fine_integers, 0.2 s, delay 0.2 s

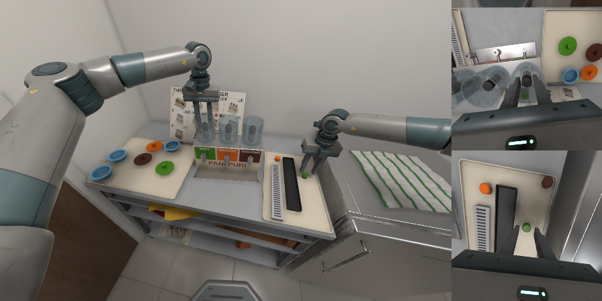R 599 -355 50, 0 0 -100, -16 -99 0, 41. L 684 111 224, 0 0 -100, 3 100 0, 34. Base. Head 2 42. Camera 140 2 581, 74 3 -67, 4 -100 0
59921,-35549,4964,31302,-2594,-18,4052,68429,11053,22353,546,31408,49,3361,0,0,0,359,7341

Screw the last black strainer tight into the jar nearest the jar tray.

59940,-35547,4951,31292,-2593,-16,4052,68373,11046,22348,-14693,27757,-10,3361,3,8,0,356,7341
